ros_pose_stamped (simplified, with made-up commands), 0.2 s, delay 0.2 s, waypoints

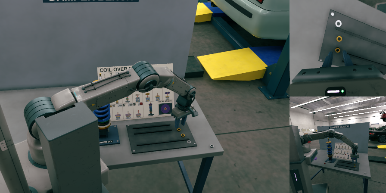R 31 -664 54, 0 0 -100, 4 100 0, 33. Base. Camera -647 177 1053, 60 -51 -62, -61 -79 6
pose: {position: {x: 0.0310, y: -0.6644, z: 0.0536}, orientation: {x: 0.020, y: 1.000, z: 0.002, w: 0.002}}
gripper: {position: 0.0333}
base: {forward: 0.0000, left: 0.0000, turn_left: 0.000}

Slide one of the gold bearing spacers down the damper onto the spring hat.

pose: {position: {x: 0.0310, y: -0.6644, z: 0.0256}, orientation: {x: 0.020, y: 1.000, z: 0.001, w: 0.002}}
base: {forward: 0.0001, left: -0.0001, turn_left: 0.001}
